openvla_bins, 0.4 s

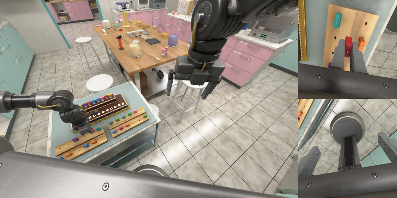R 129 -19 344, 0 64 77, 99 10 -9, 110. L -370 205 639, 0 65 76, 50 66 -56, 11. Camera 750, 0 -64 -77

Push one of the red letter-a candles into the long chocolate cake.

128 128 128 128 128 128 255 59 98 142 128 128 128 0
